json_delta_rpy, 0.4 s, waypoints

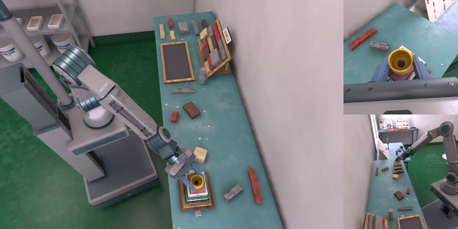R 344 -536 154, 36 -67 -65, -88 -47 0, 47. Base. Camera 192 -749 1019, 18 51 -84, 92 -39 -4

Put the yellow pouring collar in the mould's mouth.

{"arm": {"position": {"x": 0.2, "y": 0.0, "z": -9.5}, "grip": 0.34}, "base": {"forward": -0.2, "left": 0.0, "turn_left": 0.0}}
